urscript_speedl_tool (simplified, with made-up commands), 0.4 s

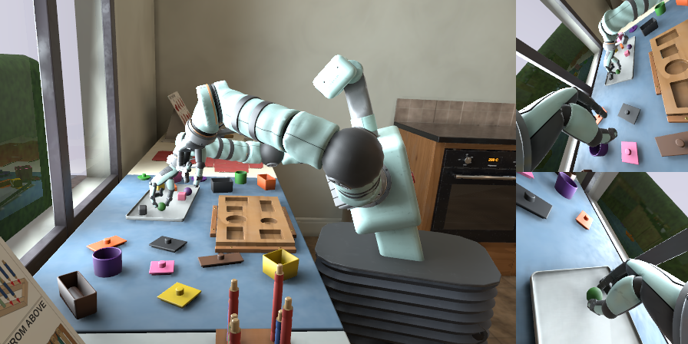R -272 413 1106, -1 100 -1, -83 -2 -56, 10, tips 13 23 104, 13 56 105, 5 37 58. L -135 247 817, 0 100 0, 69 0 -72, 13, tips 13 -22 104, 13 -57 105, 5 -37 62. Base. Camera 1247, 1 26 97, 100 -5 0

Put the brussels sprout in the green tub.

right: speedl(in_tool([-0.050, -0.108, -0.073, -0.02, 0.00, 0.00]), a=5)
right: rq_move(232)
right: set_thumb([0.000, 0.000, 0.000])
right: set_index([0.000, 0.000, 0.000])
right: set_middle([0.000, 0.000, 0.000])
left: speedl(in_tool([-0.001, 0.001, 0.000, 0.00, 0.00, 0.00]), a=5)
left: rq_move(215)
left: set_thumb([0.000, 0.000, 0.000])
left: set_index([0.000, 0.000, 0.000])
left: set_middle([0.000, 0.000, 0.000])
set_base([0.000, 0.000, 0.000])
